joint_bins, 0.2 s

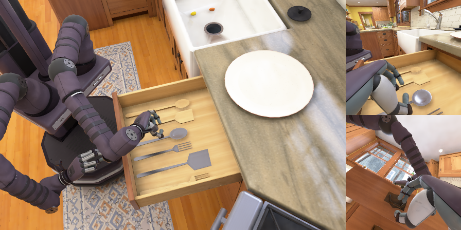R joints 41 53 -3 107 81 98 -168, 467 -201 33, 51 81 -30, 22 22 95, 26, tips 15 21 139, 24 62 141, 7 62 140, -9 32 70, -22 32 63. L joints -58 88 -54 53 1 97 169, 632 7 96, 35 42 -84, 69 -72 -8, 10, tips 16 -23 121, 16 -61 122, 6 -35 80, -9 -32 71, -22 -32 62. Torso joints 406. Camera 1044 -447 1115, -33 43 -84, 85 52 -7

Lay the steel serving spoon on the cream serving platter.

128 128 128 128 128 128 128 58 128 128 128 128 128 128 128 128 128 128 128 128 128 128 128 131 136 131 127 132 123 134 22 128 128 128 128 128 128 128 128 128 128 128 128 128 128 128 128
